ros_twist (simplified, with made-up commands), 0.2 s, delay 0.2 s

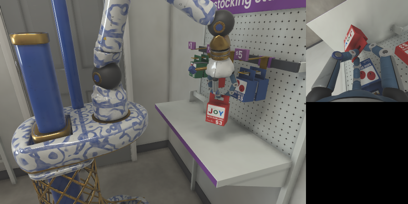R 412 -239 224, 25 13 -96, 85 45 28, 20, tips 0 -2 144, 23 12 147, -23 12 147. Base. Camera -79 -716 461, 39 84 -38, 90 -43 -2

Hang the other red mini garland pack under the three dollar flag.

twist: {linear: {x: 0.057, y: 0.214, z: 0.125}, angular: {x: -0.01, y: -0.05, z: -0.81}}
gripper: {position: 0.018}
thumb: {thumb_x: 0.000, thumb_y: 0.000, thumb_z: 0.000}
index: {index_x: 0.000, index_y: 0.000, index_z: 0.000}
middle: {middle_x: 0.000, middle_y: 0.000, middle_z: 0.000}
cmd_vel: {linear: {x: 0.000, y: 0.000}, angular: {z: 0.00}}
